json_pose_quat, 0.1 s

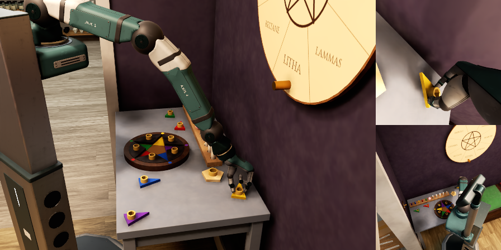R 343 -584 29, -19 -10 -98, 67 -74 -5, 12, tips 15 26 124, 15 63 125, 6 44 67. Base. Camera -519 -1061 782, 68 57 -46, 64 -77 1
{"arm": {"position": [0.343, -0.584, 0.029], "rotation": [0.014, 0.926, 0.361, -0.107], "gripper": 0.012, "thumb": [0.015, 0.026, 0.124], "index": [0.015, 0.063, 0.125], "middle": [0.006, 0.044, 0.067]}, "base": [0.000, 0.000, 0.000]}

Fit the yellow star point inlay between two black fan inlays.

{"arm": {"position": [0.342, -0.585, 0.028], "rotation": [-0.020, 0.969, 0.244, -0.028], "gripper": 0.000, "thumb": [0.016, 0.034, 0.123], "index": [0.016, 0.056, 0.123], "middle": [0.006, 0.044, 0.066]}}
